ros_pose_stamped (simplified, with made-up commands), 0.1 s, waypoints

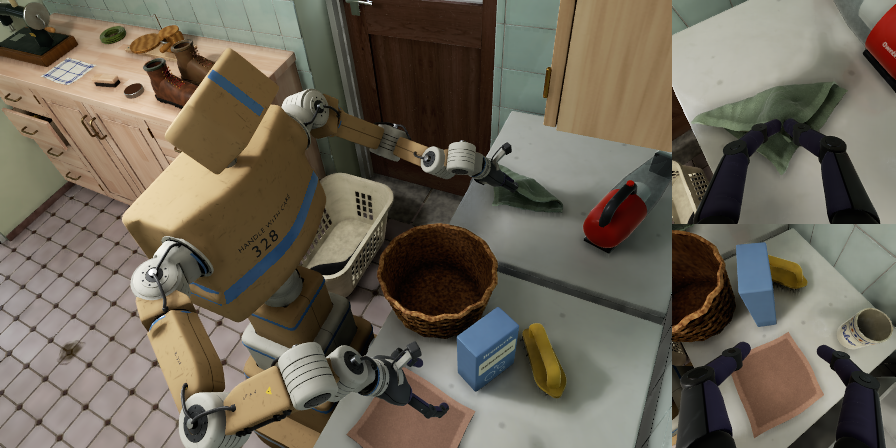R 530 -191 201, 40 47 -79, 77 -64 0, 78, tips 0 -48 146, 0 47 147. L 496 482 69, 41 53 -74, 79 -62 0, 1, tips 0 7 147, 0 -10 148. Camera 727 -561 1139, -43 52 -74, 87 46 -18
right_pose: {position: {x: 0.5296, y: -0.1909, z: 0.2014}, orientation: {x: -0.857, y: -0.399, z: -0.295, w: 0.139}}
right_gripper: {position: 0.0783}
right_thumb: {thumb_x: 0.0000, thumb_y: -0.0476, thumb_z: 0.1459}
right_index: {index_x: 0.0000, index_y: 0.0473, index_z: 0.1468}
left_pose: {position: {x: 0.4956, y: 0.4822, z: 0.0692}, orientation: {x: -0.839, y: -0.407, z: -0.323, w: 0.158}}
left_gripper: {position: 0.0006}
left_thumb: {thumb_x: 0.0000, thumb_y: 0.0074, thumb_z: 0.1471}
left_index: {index_x: 0.0000, index_y: -0.0098, index_z: 0.1481}

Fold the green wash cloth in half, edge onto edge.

right_pose: {position: {x: 0.5298, y: -0.1909, z: 0.2013}, orientation: {x: -0.857, y: -0.400, z: -0.293, w: 0.139}}
right_gripper: {position: 0.0786}
right_thumb: {thumb_x: 0.0000, thumb_y: -0.0485, thumb_z: 0.1459}
right_index: {index_x: 0.0000, index_y: 0.0471, index_z: 0.1469}
left_pose: {position: {x: 0.5158, y: 0.5157, z: 0.0909}, orientation: {x: -0.840, y: -0.408, z: -0.321, w: 0.156}}
left_gripper: {position: 0.0000}
left_thumb: {thumb_x: 0.0000, thumb_y: -0.0176, thumb_z: 0.1331}
left_index: {index_x: 0.0000, index_y: 0.0261, index_z: 0.1262}
